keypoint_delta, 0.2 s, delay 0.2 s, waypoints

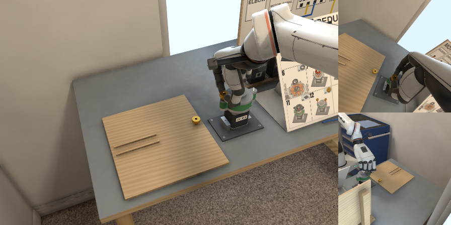R 122 514 614, -1 100 0, -23 -1 97, 6, tips 24 46 154, 25 86 156, 9 62 93, -14 58 82, -30 58 74. Camera 635, -5 67 74, 100 7 0

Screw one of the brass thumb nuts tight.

R498499498493500508512500496t501503499i500498499m500502496r499502497l500501498
